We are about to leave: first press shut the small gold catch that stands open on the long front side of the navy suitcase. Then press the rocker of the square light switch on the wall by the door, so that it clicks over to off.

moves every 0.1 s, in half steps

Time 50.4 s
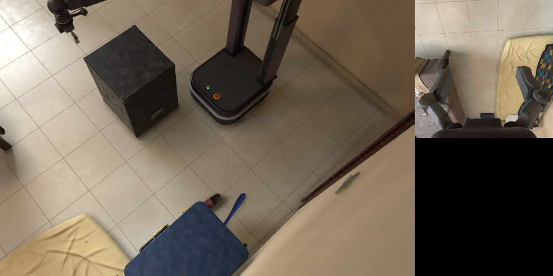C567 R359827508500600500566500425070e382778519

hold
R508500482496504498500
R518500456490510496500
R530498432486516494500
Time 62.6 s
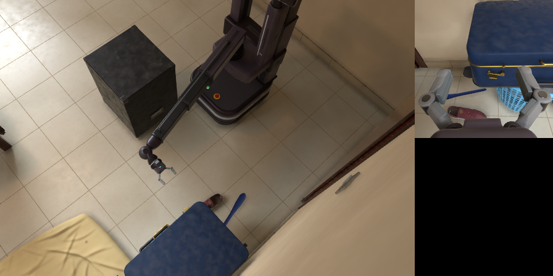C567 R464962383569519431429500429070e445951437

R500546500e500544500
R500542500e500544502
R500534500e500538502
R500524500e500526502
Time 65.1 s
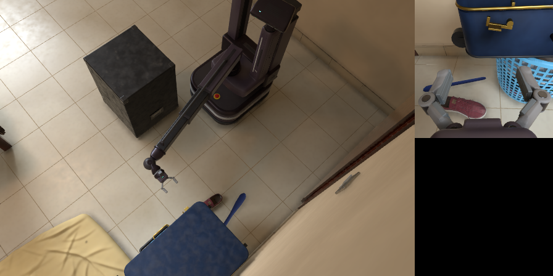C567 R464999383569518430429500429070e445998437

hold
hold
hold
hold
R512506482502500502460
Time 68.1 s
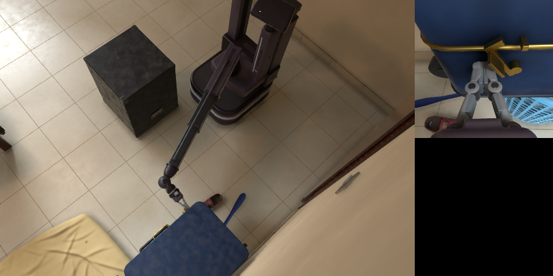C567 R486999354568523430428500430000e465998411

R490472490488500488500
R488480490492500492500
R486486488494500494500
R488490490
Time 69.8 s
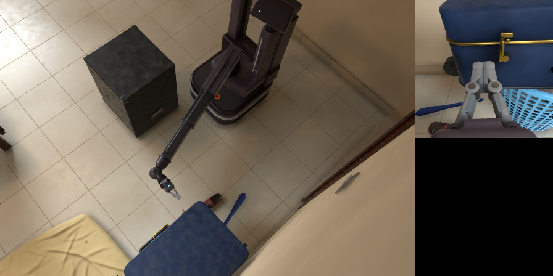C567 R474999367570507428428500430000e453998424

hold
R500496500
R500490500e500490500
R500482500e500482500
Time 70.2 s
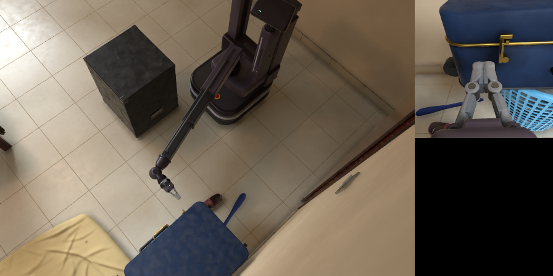C567 R474999367570507429428500430000e453997424

R500476500e500476500
R500470500e500468500
R500462500e500462500
R500454500e500458500
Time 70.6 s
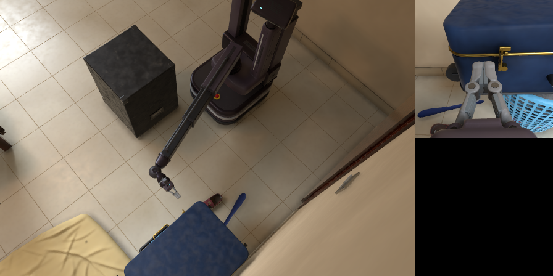C567 R474994367570507429428500430000e453990424

R500450500e500456500
R500444500e500456500
R500446500e500458500
R500450500e500456500
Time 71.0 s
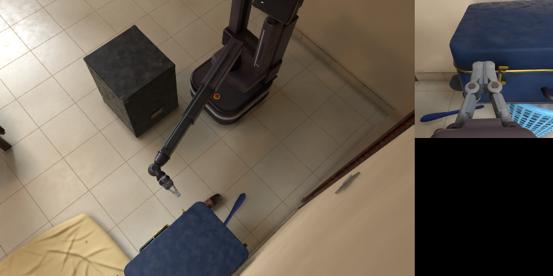C567 R474983367570505428428500430000e453980424

R500450500e500458500
R500452500e500458500
R500450500e500456500
R500450500e500458500
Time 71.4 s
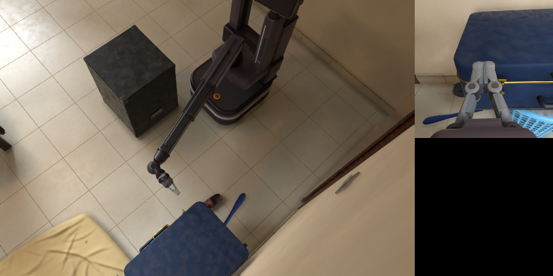C567 R474973367570505428428500430000e453970424

R500450500e500458500
R500450500e500456500
R500450500e500458500
R500448500e500456500
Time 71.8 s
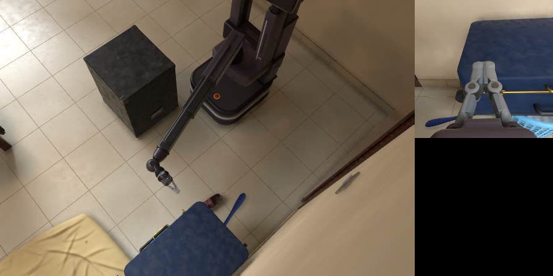C567 R474963367570505428428500430000e453960424

R500448500e500456500
R500452500e500456500
R500452500e500458500
R500450500e500456500
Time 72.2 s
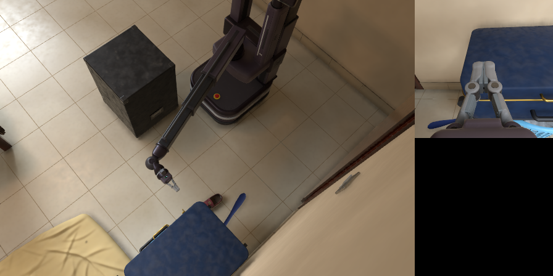C567 R474953367570505428428500430000e453950424

R500450500e500458500
R500450500e500456500
R500450500e500456500
R500452500e500456500
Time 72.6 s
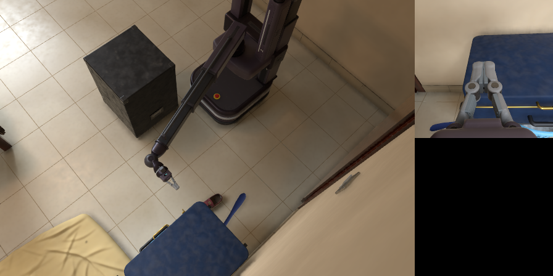C567 R474943367570505428428500430000e453940424

R500448500e500456500
R500450500e500456502
R500450500e500456502
R500450500e500456502
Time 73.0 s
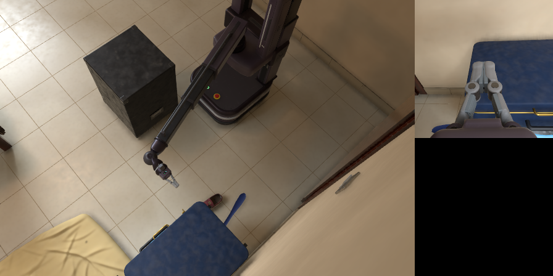C567 R474933367570505428428500430000e453930424

R500450500e500456502
R500450500e500456502
R500452500e500456502
R500450500e500458502
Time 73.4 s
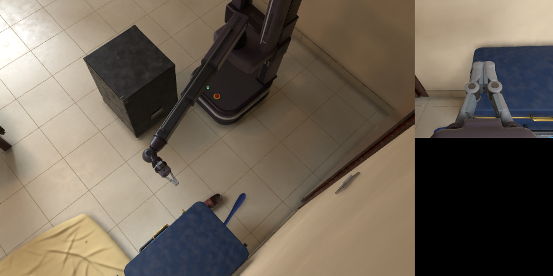C567 R474923367570505428428500430000e453920424

R500450500e500458502
R500454500e500456502
R500462500e500456500
R500470500e500464500
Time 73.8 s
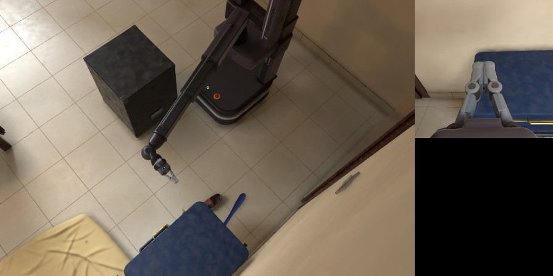C567 R474914367570507429428500430000e453910424

R500478500e500478500
R500488500e500488502
Re500494502
hold
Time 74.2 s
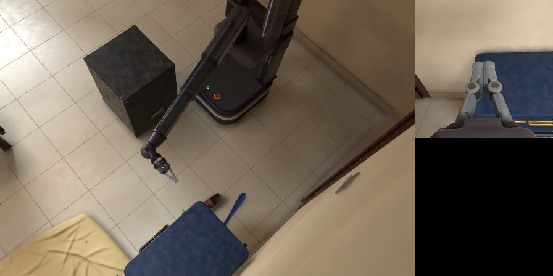C567 R474911367570507429428500430000e453907424

hold
R500498500
R500494500e500494500
R500486500e500486500
R500478500e500478500
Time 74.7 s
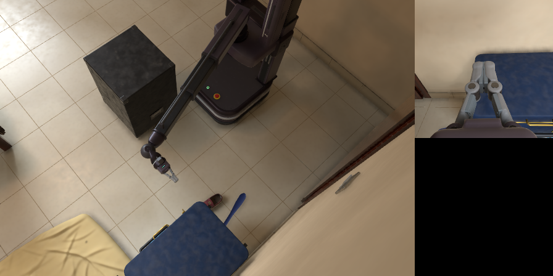C567 R474908367570507429428500430000e453906424

R500472500e500472500
R500468500e500466500
R500460500e500462502
R500454500e500458502
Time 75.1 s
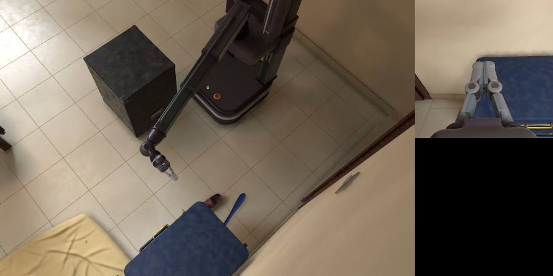C567 R474901367570507429428500430000e453899424

R498448502e500456502
R498446502e500456502
R500444500e500456500
R502446500e502456500
